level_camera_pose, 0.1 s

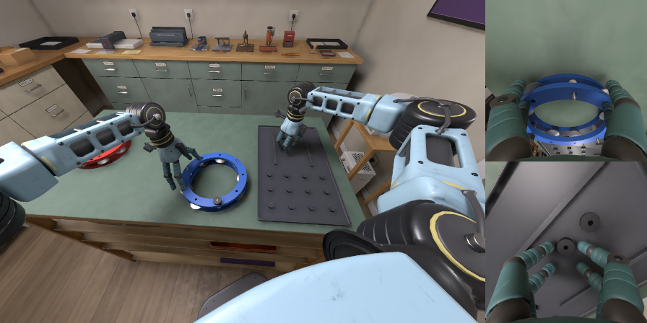R 190 474 505, 0 100 0, 75 0 66, 32, tips 18 -24 131, 19 24 131, -19 24 131, -19 -24 131. L -197 448 346, 21 98 -4, 20 0 98, 112, tips 19 66 131, 19 -66 131, -19 -66 131, -19 66 131. Base. Head -26 49. Camera 495, 0 76 65, 100 0 0
R547619376500600500575500566032t500500500i500500500m500500500r500500500 L451612336521598496520500598112t500500500i500500500m500500500r500500500 B500500500 E500500

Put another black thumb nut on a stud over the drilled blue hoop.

R547619377500600500575500566030t500503500i500497500m500498500r500502500 L451615336519598496519500598112m500512504r500492504
